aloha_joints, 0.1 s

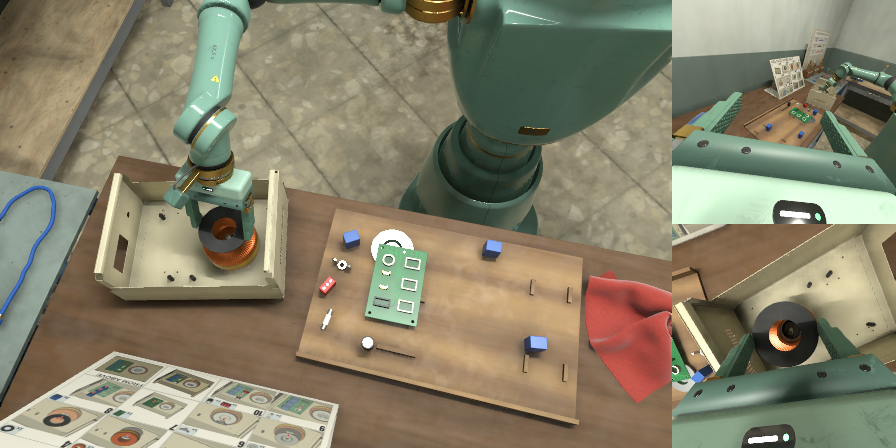R joints 106 94 -98 98 -119 80 -9, 445 -578 119, 37 -6 -93, -17 -99 0, 88. L joints 45 40 23 129 -107 101 -38, 403 242 404, 49 -86 -13, -87 -48 -6, 110. Torso joints 302. Camera 755 -316 892, -39 -8 -92, -9 99 -4
[0.790, 0.705, 0.405, 2.255, -1.864, 1.764, -0.667, 1.00, 1.849, 1.648, -1.712, 1.711, -2.071, 1.404, -0.152, 0.80, 0.302]

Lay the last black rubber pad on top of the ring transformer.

[0.789, 0.705, 0.407, 2.254, -1.864, 1.764, -0.668, 1.00, 1.787, 1.651, -1.771, 1.692, -2.024, 1.247, -0.110, 0.75, 0.302]
